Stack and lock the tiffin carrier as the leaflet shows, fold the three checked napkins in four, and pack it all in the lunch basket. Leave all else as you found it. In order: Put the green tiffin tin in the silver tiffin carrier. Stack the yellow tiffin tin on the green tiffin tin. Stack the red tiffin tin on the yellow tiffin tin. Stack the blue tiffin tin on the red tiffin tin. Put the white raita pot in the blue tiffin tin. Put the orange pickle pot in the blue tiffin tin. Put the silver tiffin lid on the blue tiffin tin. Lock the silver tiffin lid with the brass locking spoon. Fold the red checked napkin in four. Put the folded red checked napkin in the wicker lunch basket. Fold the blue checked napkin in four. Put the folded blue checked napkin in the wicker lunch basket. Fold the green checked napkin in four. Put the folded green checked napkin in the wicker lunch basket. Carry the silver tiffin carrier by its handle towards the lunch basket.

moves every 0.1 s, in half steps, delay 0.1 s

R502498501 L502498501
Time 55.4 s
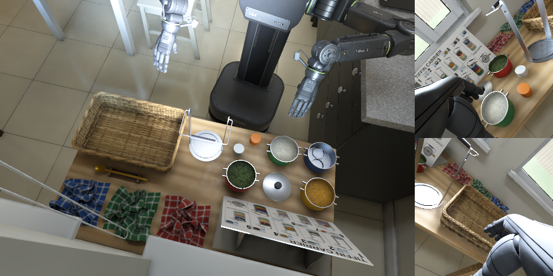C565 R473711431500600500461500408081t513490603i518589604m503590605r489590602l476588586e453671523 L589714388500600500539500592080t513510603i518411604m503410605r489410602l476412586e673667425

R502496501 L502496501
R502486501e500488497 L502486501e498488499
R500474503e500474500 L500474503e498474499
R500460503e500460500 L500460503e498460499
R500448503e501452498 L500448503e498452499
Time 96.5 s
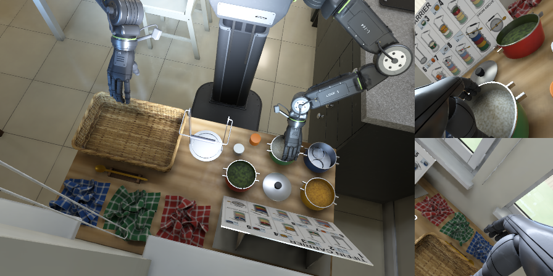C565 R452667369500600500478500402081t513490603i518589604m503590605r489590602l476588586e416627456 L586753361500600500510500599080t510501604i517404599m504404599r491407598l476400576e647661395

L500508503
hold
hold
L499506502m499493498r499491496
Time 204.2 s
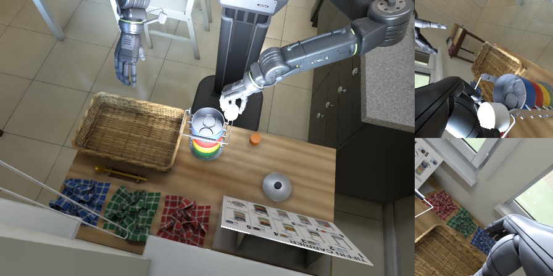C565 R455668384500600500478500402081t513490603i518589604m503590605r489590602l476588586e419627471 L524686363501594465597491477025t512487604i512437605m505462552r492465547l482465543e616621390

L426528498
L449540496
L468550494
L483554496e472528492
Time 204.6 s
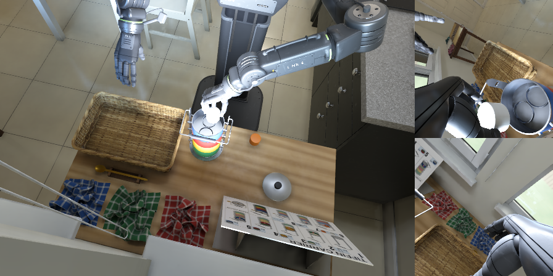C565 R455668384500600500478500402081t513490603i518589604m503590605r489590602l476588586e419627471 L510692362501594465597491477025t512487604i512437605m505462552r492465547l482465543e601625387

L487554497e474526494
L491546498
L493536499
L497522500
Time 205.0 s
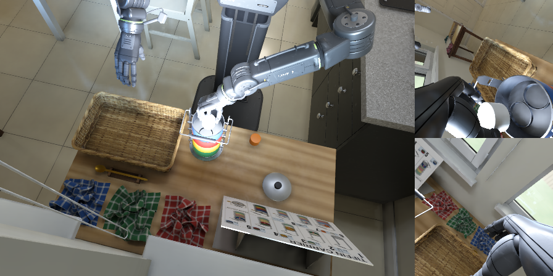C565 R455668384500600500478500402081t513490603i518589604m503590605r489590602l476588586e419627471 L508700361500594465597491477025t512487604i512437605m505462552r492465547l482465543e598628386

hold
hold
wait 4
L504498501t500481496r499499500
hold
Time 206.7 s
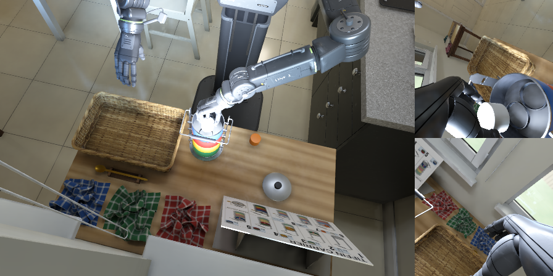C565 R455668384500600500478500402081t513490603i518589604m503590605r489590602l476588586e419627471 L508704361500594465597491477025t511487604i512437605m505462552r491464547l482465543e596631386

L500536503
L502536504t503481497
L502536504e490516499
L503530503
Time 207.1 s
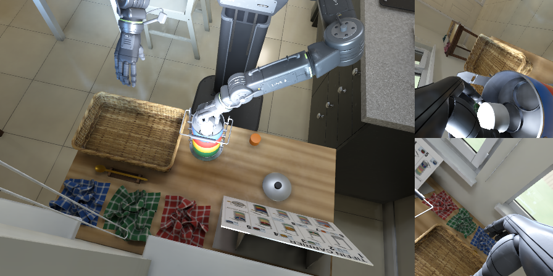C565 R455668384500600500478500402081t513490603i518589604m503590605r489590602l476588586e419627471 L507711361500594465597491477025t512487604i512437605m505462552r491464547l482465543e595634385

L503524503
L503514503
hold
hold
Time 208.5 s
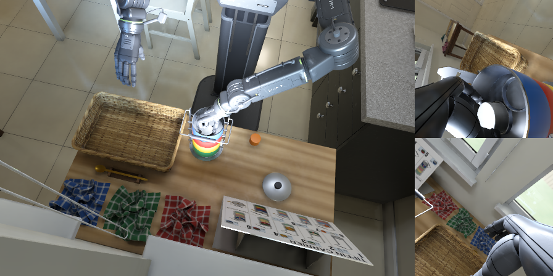C565 R455668384500600500478500402081t513490603i518589604m503590605r489590602l476588586e419627471 L507718361500594465597491477025t512488605i512437605m505462552r491464547l482465543e593638385

hold
L502504501
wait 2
Lt501490499i502509499
Lt501500500i500500501
Lt500501500i500499500
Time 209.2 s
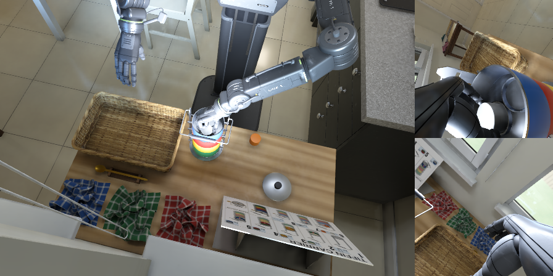C565 R455667384500600500478500402081t513490603i518589604m503590605r489590602l476588586e419627471 L507718361500594465597491477026t512488605i512437605m505462552r491464547l482465543e593638385

Lt500501500i499499500
Lt500502500i500499499
Lt500502500i500498500
Lt500504500i500494500m500501504r500502502l500500502
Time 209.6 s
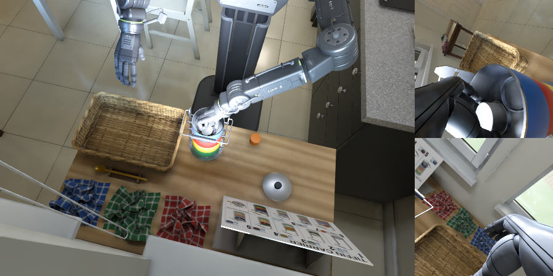C565 R455668384500600500478500402081t513490603i518589604m503590605r489590602l476588586e419627471 L507719361500594465597491477029t512490605i512435605m505462552r491464547l482465543e593639385

Lt501502500i501495500m500501505r500502503l500501503
Lm500500505r500501506l501502505
Lt501499500m500500505
L503496503m500500505r500500503l500500503
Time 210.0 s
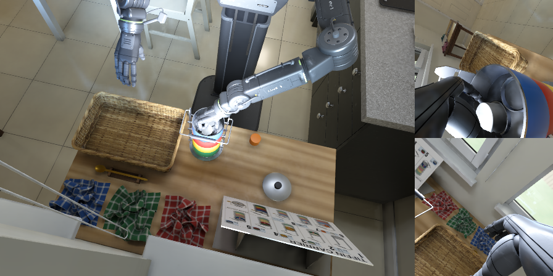C565 R455667384500600500478500402081t513490603i518589604m503590605r489590602l476588586e419627471 L507719361500594465597491477034t512493605i513430605m505463557r491466551l482466546e593639385

L503490505m500501504r500500502l500500501
L503482505l500500501
L504474508
L505470510r500500501l500500501
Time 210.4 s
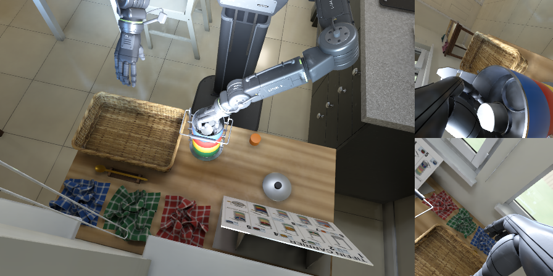C565 R455668384500600500478500402081t513490603i518589604m503590605r489590602l476588586e419627471 L507717362500594465597491477033t513492605i513430605m505464562r491466554l482467549e593638385

L505466510
L504468508
L504474508
L502482507
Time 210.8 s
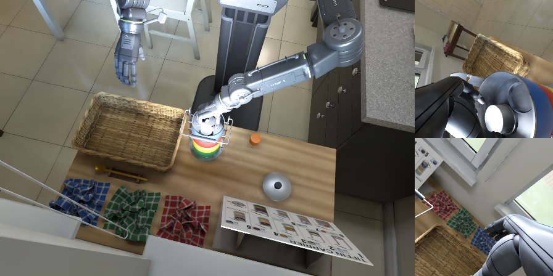C565 R455668384500600500478500402081t513490603i518589604m503590605r489590602l476588586e419627471 L508712363500594465597491477033t513492605i513430605m505464562r491466555l482467550e595634385

hold
hold
L503498503
hold
hold
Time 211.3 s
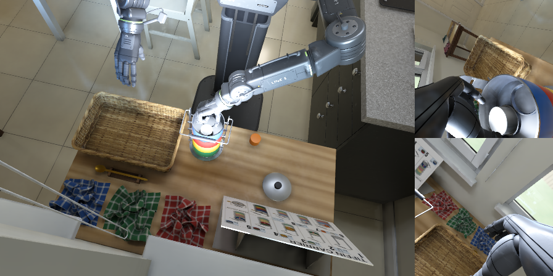C565 R455668384500600500478500402081t513490603i518589604m503590605r489590602l476588586e419627471 L508710363500594465597491477033t513492605i513430605m505464562r491466555l482467550e595633385

L505482507e499484502
L507464511
L508438515
L513418519
L522410521
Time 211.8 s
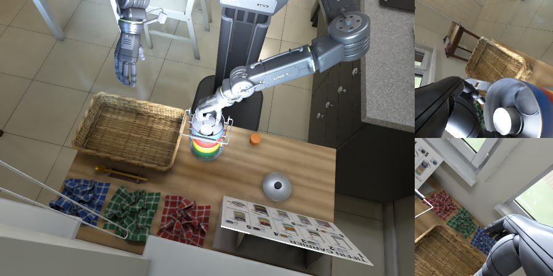C565 R455668384500600500478500402081t513490603i518589604m503590605r489590602l476588586e419627471 L508703365500594465597491477033t513492605i513430605m505464562r491466555l482467550e598627386

L533414523503498500500t500501500i500499500e541452514
L550436518514492499500e552468513
L565460513524486497500t500502500i500498500
L582484509531482497500
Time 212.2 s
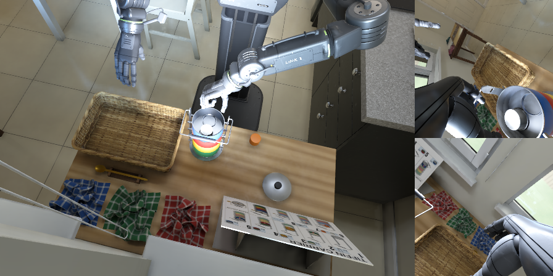C565 R455668384500600500478500402081t513490603i518589604m503590605r489590602l476588586e419627471 L513690368501594467597492479033t513492605i513429605m505464562r491466555l482467550e604621388

L591496506534480497500t500502500i500498500
L599506507535480496500
L600508509535480496500t500502500i500498500e577524518
L597512506535480496500e574526521
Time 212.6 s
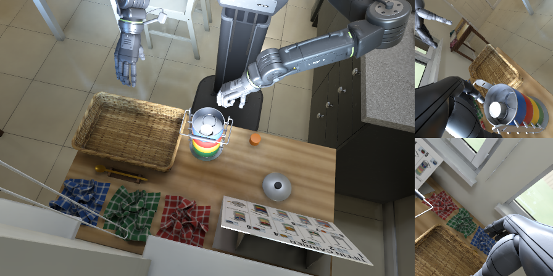C565 R455668384500600500478500402081t513490603i518589604m503590605r489590602l476588586e419627471 L528689370505599485599494488036t512494605i513427605m505464562r491466555l482467550e617623390

L593518505535480496500t500502500i500498500e564528520
L583528504537480497500e555534518
L576538504535482496500
L569564506524486497500t500501500
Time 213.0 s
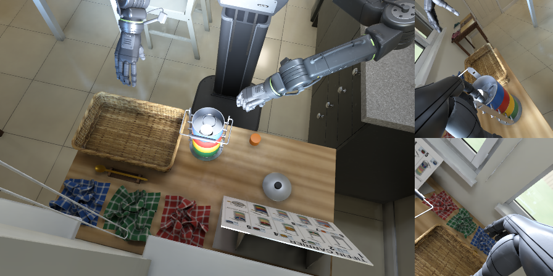C565 R455667384500600500478500402081t513490603i518589604m503590605r489590602l476588586e419627471 L544692371507600506600493499039t512496605i513425605m505464562r491466555l482467550e630627394

L563588506513492498500
L549608504e517552504
L536618504e503556497
L523624504e491556492
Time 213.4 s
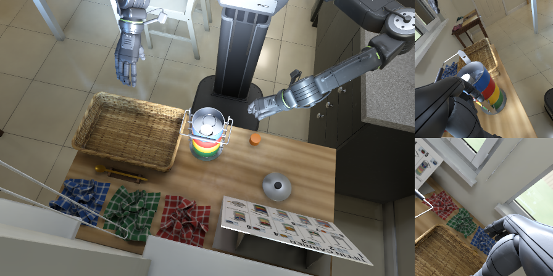C565 R455667384500600500478500402081t513490603i518589604m503590605r489590602l476588586e419627471 L554705372507598518600492504040t512497605i513425605m505464562r491466555l482467550e636636396

L517626504e482564490
L516626503e482566493
L516626503e478572495
L516626503e476576498
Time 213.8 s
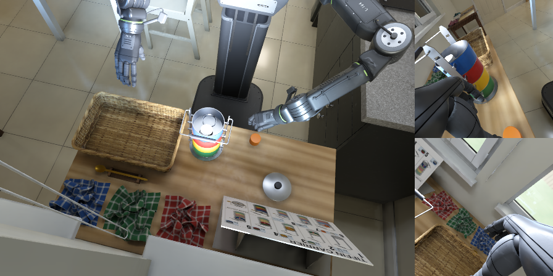C565 R455667384500600500478500402081t513490603i518589604m503590605r489590602l476588586e419627471 L558727372508598518600491504040t512497605i513425605m505464562r491466555l482467550e634646395

L516618503e477574502
L510590503
L506558502
L502528501
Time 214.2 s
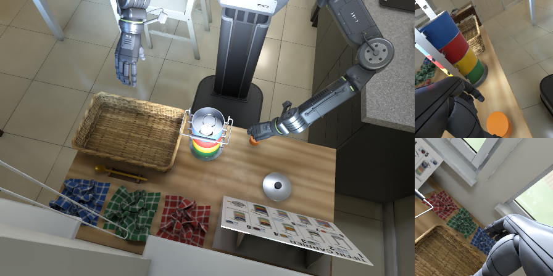C565 R455668384500600500478500402081t513490603i518589604m503590605r489590602l476588586e419627471 L560748372508598519600491504040t512497605i513425605m505464562r491466555l482467550e630659395

L502510501
hold
hold
L502508501
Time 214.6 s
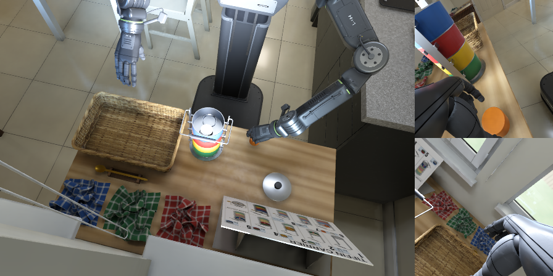C565 R455667384500600500478500402081t513490603i518589604m503590605r489590602l476588586e419627471 L560751372508598518600491504040t512497605i513425605m505464562r491466555l482467550e629661395

L500518500
L500524500
L500526500
L499526502
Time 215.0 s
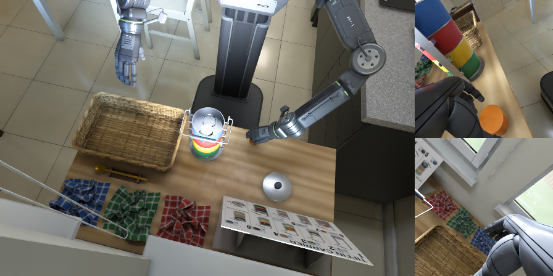C565 R455667384500600500478500402081t513490603i518589604m503590605r489590602l476588586e419627471 L560754372508598518600491504040t512497605i513425605m505464562r491466555l482467550e628663395

L499526502
L500518500
hold
hold
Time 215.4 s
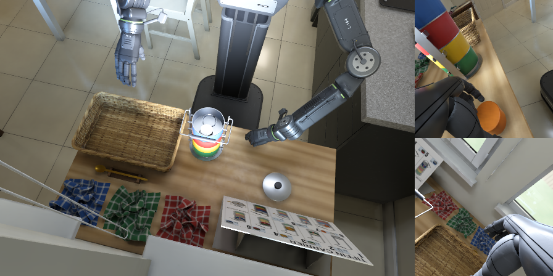C565 R455667384500600500478500402081t513490603i518589604m503590605r489590602l476588586e419627471 L560759372508598518600491504040t512497605i513425605m505464562r491466555l482467550e627667396

Lt500498500i500505500
Lt500496500i500507500
Lt500496500
Lt500496500i500506500
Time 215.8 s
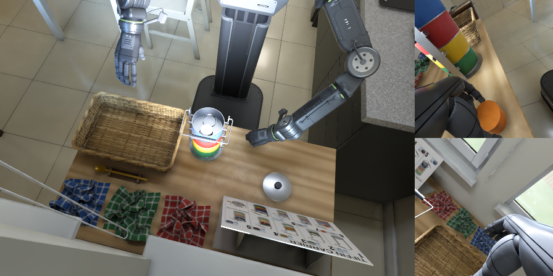C565 R455667384500600500478500402081t513490603i518589604m503590605r489590602l476588586e419627471 L560759372508598518600491504034t512494605i513431605m505464562r491466555l482467550e627667396

Lt500497500i500505500
Lt500497500i500505500
Lt500496500i500505500
Lt500496500i500504500
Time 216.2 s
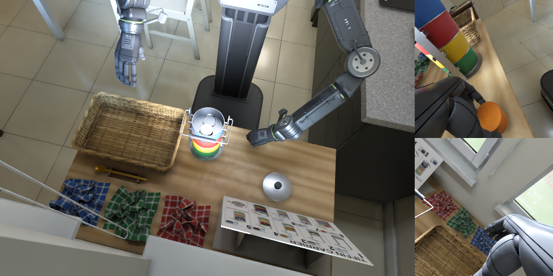C565 R455667384500600500478500402081t513490603i518589604m503590605r489590602l476588586e419627471 L560759372508598518600491504029t512491605i513436605m505464562r491466555l482467550e627667396

Lt501500500i500499500
Lt501493499i501506499m500500499l501500500
Lt501486499i501513498m500500497r500500497l501500498
Lt501482497i502518496
L500498503m500500497
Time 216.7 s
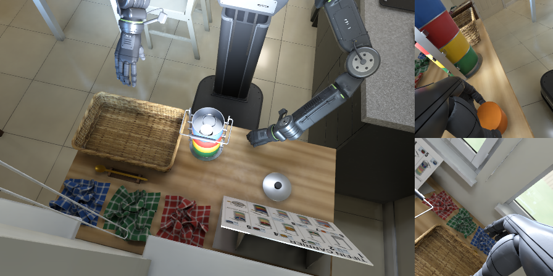C565 R455667384500600500478500402081t513490603i518589604m503590605r489590602l476588586e419627471 L560759372508598518600491504025t513489604i513438605m505464560r491466554l482467549e627667396

Lt500481497i502519496m500500497r500500498l501500498
Lr500500498
Lm500500497r500500498l500500498
Lt501481497i502519495r500500498l500500498
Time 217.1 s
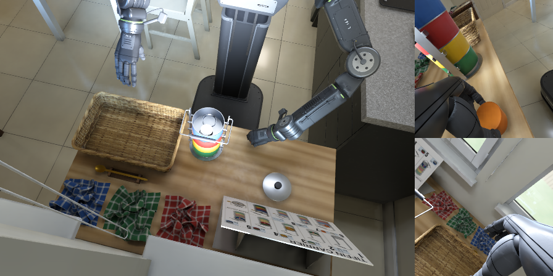C565 R455667384500600500478500402081t513490603i518589604m503590605r489590602l476588586e419627471 L560759372508598518600491504025t512488604i513438605m505464557r491466552l483467547e627667396

hold
Lm500500498r500499498l500499498
hold
hold
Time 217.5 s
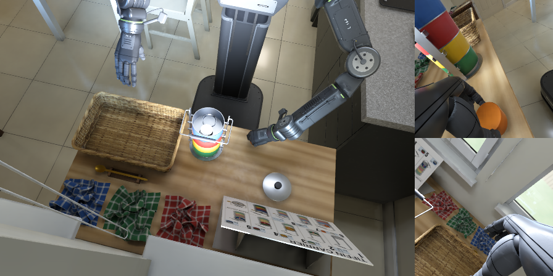C565 R455667384500600500478500402081t513490603i518589604m503590605r489590602l476588586e419627471 L560759372508598518600492504025t512488605i512438605m505463554r492466549l482466544e627667396

Lm500499499r500499498l500499499
hold
L500500500
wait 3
L500492503
L500484503
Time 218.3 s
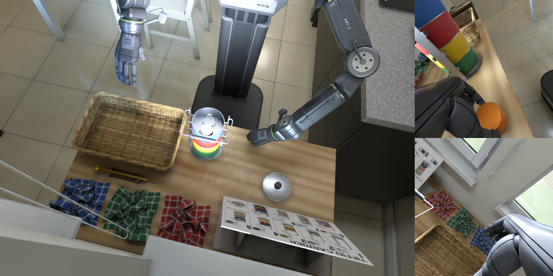C565 R455667384500600500478500402081t513490603i518589604m503590605r489590602l476588586e419627471 L560759372508598518600492504025t512489605i512438605m505463553r492464547l482465543e626667396

L500472503
L500462503e508470494
L500448503500502500500e509462492
L498432506500506500500e514452493
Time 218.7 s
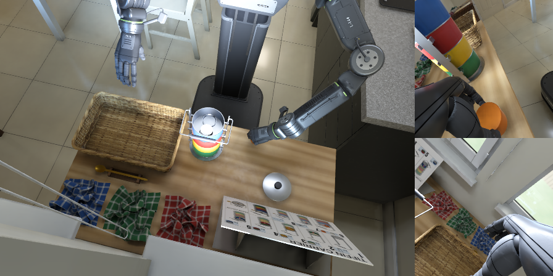C565 R455667384500600500478500402081t513490603i518589604m503590605r489590602l476588586e419627471 L560754372508598517600492504025t512489605i512438605m505463553r492464547l482465543e628664395

L492410506500512500500e515446494
L491392508500514500500e515440494
L488380508500516500500e512436495
L487378510503518500500
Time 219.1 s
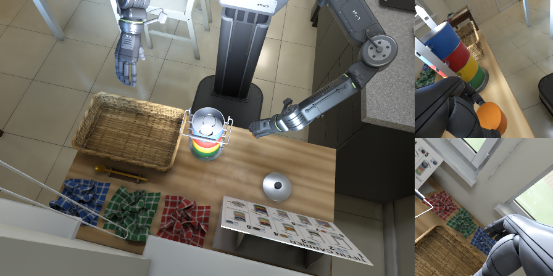C565 R455667384500600500478500402081t513490603i518589604m503590605r489590602l476588586e419627471 L559738373509598516600491498025t512489605i512438605m505463553r492464547l482465543e631654394

L485376508503518500500
L485376508503518500500
Re501500496 L478378510500518500500e497444497
L468382513500520500500e485448493
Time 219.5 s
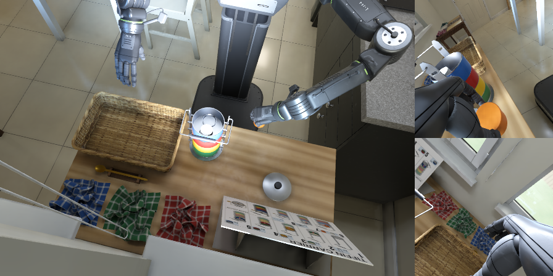C565 R455668384500600500478500402081t513490603i518589604m503590605r489590602l476588586e419627471 L556717374510598516599491488025t512489605i512438605m505463553r492464547l482465543e633644394

L447398516501516498500e466454484
L428418517501512498500e444462476
L409444520e430470472
L401466521e418484470
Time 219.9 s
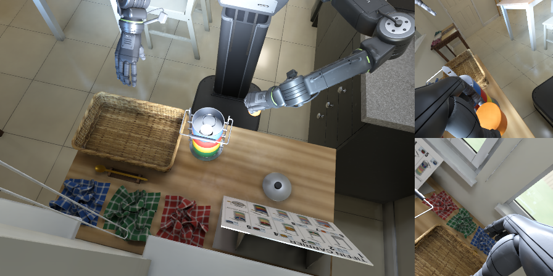C565 R455668384500600500478500402081t513490603i518589604m503590605r489590602l476588586e419627471 L546701376513598515597491479025t512489605i512438605m505463553r492464547l482465543e629635392

L397484523e415490473
L394494523e408498475
L394498520500500503500e405498480
L396500514t500481496r500499500
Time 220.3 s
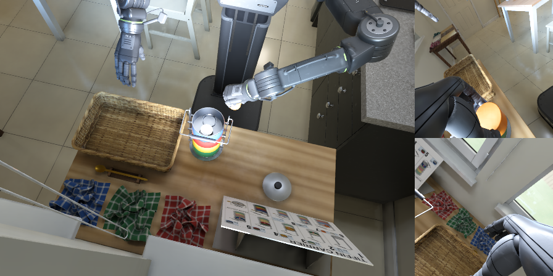C565 R455667384500600500478500402081t513490603i518589604m503590605r489590602l476588586e419628471 L528698380513598515597490478025t512489605i512438605m505463553r492464547l482465543e615632387

L413504497
L433510477
L457518464
L473526461
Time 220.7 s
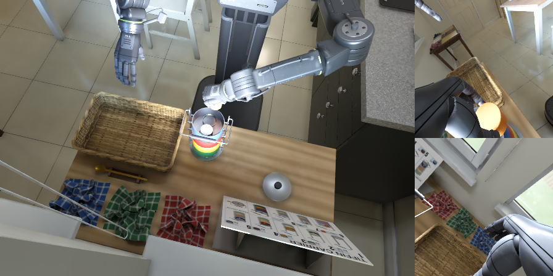C565 R455668384500600500478500402081t513490603i518589604m503590605r489590602l476588586e419628471 L513699378513598516597491478025t511489604i512438605m505463553r492464547l482465543e599634385

L488534471
L494538485
L500540494
L503538500e490522499
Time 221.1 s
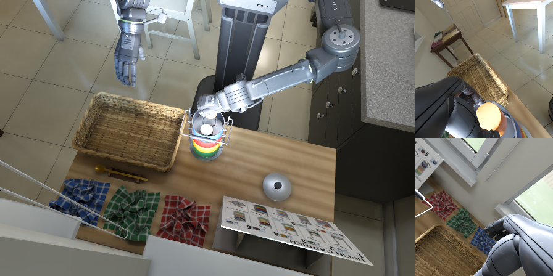C565 R455668384500600500478500402081t513490603i518589604m503590605r489590602l476588586e419628471 L510705373512598516597491478025t511489604i512438605m505463553r492464547l482465543e594640385

L504540501e492518501
L503538503
L502532501
L503524503
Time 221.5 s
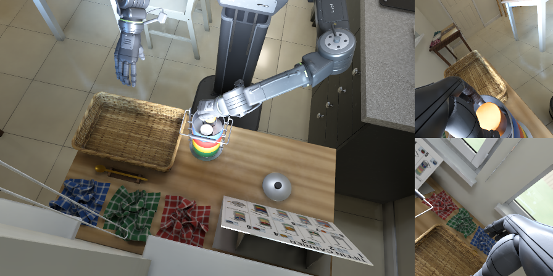C565 R455668384500600500478500402081t513490603i518589604m503590605r489590602l476588586e419627471 L510712373512598515597491478025t511489604i512438605m505463553r492464547l482465543e593643385

L503514503
L503506503
hold
hold
